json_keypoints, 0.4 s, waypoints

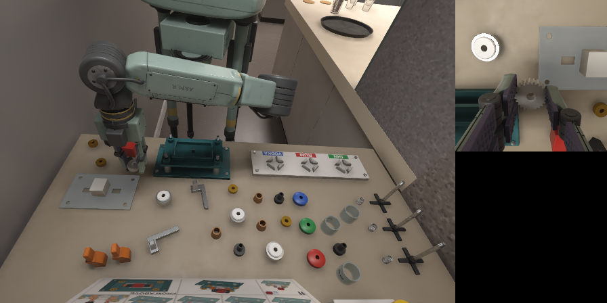R 601 -40 116, 2 0 -100, 21 -98 1, 30. Base. Camera 929 219 571, -68 -6 -73, -19 98 9
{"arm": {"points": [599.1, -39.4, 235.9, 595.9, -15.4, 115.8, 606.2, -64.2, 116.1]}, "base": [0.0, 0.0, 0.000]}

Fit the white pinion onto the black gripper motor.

{"arm": {"points": [464.0, 43.9, 276.4, 459.5, 65.6, 156.3, 468.8, 21.5, 156.5]}, "base": [-0.1, 0.0, 0.000]}
